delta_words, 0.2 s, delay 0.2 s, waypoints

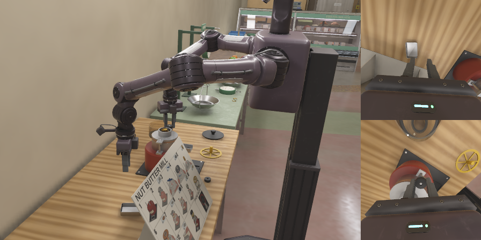R -32 593 1415, 0 100 0, 93 0 36, 27. L -180 607 1046, 0 100 0, 1 0 100, 30. Base. Camera 780, 1 37 93, 100 -3 0

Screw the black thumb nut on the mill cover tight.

R right 1 down 1 near 1 cw 53 close 3 L right 0 tipaway 0 B501500500
